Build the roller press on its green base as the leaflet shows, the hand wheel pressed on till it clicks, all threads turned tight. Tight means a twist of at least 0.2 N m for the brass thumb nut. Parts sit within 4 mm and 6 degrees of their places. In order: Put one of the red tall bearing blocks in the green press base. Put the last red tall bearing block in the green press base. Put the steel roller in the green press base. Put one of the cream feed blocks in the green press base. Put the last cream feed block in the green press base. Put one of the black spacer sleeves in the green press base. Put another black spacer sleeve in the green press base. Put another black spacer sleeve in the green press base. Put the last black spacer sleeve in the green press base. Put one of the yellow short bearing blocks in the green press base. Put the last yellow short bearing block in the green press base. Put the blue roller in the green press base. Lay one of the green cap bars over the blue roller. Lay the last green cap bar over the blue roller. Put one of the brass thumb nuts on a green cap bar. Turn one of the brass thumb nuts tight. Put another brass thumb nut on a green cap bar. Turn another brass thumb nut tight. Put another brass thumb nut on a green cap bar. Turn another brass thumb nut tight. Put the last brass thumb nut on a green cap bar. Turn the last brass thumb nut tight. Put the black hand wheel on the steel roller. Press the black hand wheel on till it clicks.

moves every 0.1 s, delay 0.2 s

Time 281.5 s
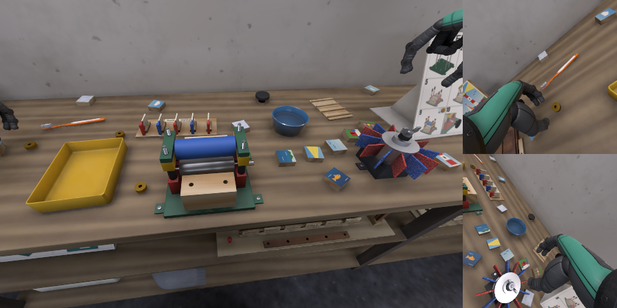C546 R601532348500600500447500585057t515511625i524582626m506583626r490540566l479540559e626522255 L356574348500600500512500401035t514478624i524428625m506428625r490460566l479461560e378521243 E493536

L505508503t501503500i500497500m500497500
L510518506
L512525508
L510527507t500501500m500499500
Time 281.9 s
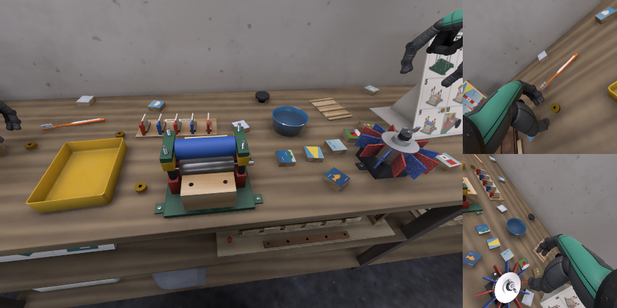C546 R602532348500600500447500585057t515511625i524582626m506583626r490540566l479540559e626522255 L358576349500600500512500401038t515479624i524427625m506427625r490460566l479461560e378521244 E493536

L506525504
L503521501
L501512500
hold
